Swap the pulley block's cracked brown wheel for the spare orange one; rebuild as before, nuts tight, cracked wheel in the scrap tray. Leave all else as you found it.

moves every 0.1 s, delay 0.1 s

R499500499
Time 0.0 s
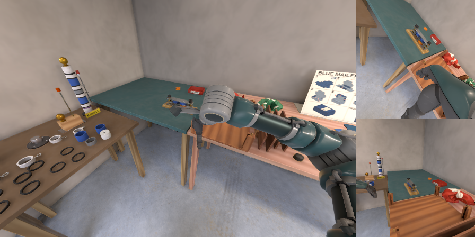C535 R520584340499600500499500600096t515488623i521606624m504606625r487607622l472604602e597560293

R499498499
R499494499e501495499
R499489499e501489499
R499483499e500484500
R499479499e500480500
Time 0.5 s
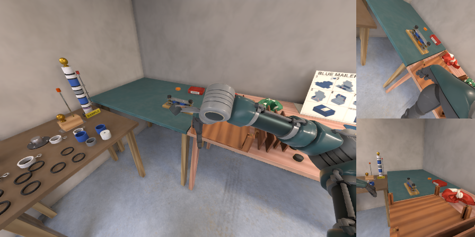C535 R520583340499600500499500600096t515488623i521606624m504606625r487607622l472604602e597559293

R499475499e500477500
R499471499e500475500
R499472499e500475500
R499474499e501476499
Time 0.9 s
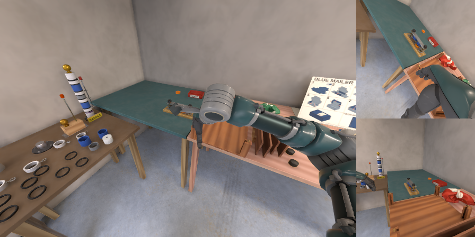C535 R520583340499600500499500600096t515488623i521606624m504606625r487607622l472604602e597560294

R499478499e501479499
R499480499e501481499
R499481499e501482499
R499482499e501483499
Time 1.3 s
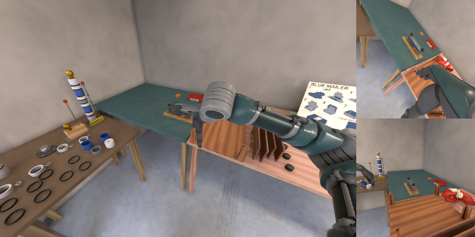C535 R520582340499600500499500600096t515488623i521606624m504606625r487607622l472604602e597559294

R499484499e502485499
R499482499e502482499
R499477499e501478499
R499477499e500479500
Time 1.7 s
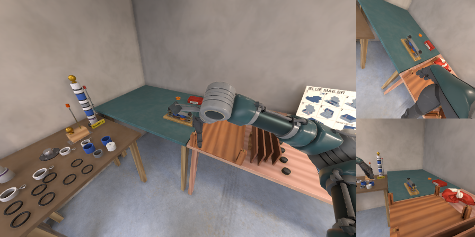C535 R520583340499600500499500600096t515488623i521606624m504606625r487607622l472604602e597559293

R499478499e500480500
R499478499e501479499
R499480499e501480499
R499479499e501480499
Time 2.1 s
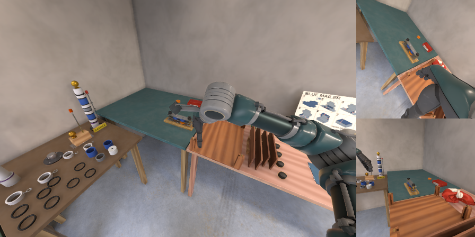C535 R520582340499600500499500600096t515488623i521606624m504606625r487607622l472604602e597559294

R499480499e501481499
R499481498e501482499
R499480498e501481499
R499480499e501481499
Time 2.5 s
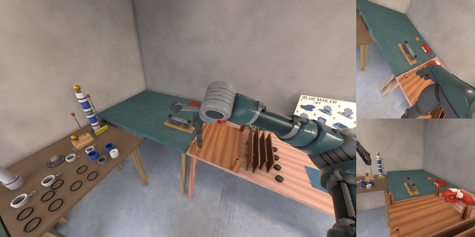C535 R520582340499600500499500600096t515488623i521606624m504606625r487607622l472604602e597559293

R499485499e501484499
R499490499e501489499
Re501495499
hold
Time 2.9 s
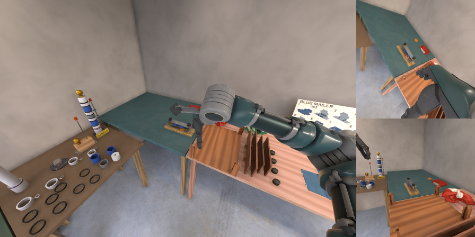C535 R520584340499600500499500600096t515488623i521606624m504606625r487607622l472604602e597560293

Re500499499
hold
hold
hold
